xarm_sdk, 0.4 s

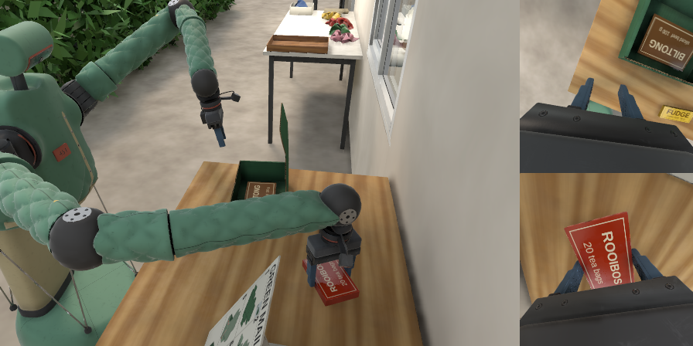R 993 -464 74, 0 0 -100, -93 -36 0, 82. L 669 74 148, 21 2 -98, 10 -99 0, 45. Base. Camera 865 -1099 753, -5 85 -53, 100 5 0
right.set_servo_cartesian([992.9, -464.1, 73.7, -180.0, 0.1, -69.1])
right.set_gripper_position(635)
left.set_servo_cartesian([668.7, 73.9, 147.7, -179.8, -12.1, 5.8])
left.set_gripper_position(350)
base.move(0.0, 0.0, 0.0)

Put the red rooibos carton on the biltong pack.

right.set_servo_cartesian([990.8, -464.4, 76.5, -180.0, 0.1, -69.1])
right.set_gripper_position(564)
left.set_servo_cartesian([667.9, 74.1, 148.2, -179.9, -12.1, 5.8])
